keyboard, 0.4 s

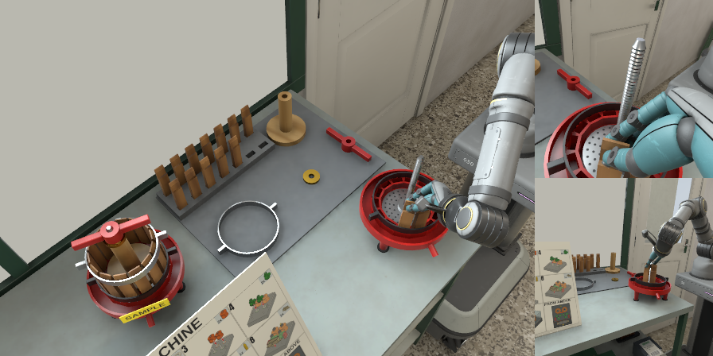R 248 849 548, -52 83 22, 44 4 90, 2, tips 12 31 105, 20 44 106, 5 47 105. Base. Camera 1024, -5 80 59, 100 6 0

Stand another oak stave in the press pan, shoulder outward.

> f2 z3 thumb -2 -14 4 index 2 9 3 middle 0 7 2
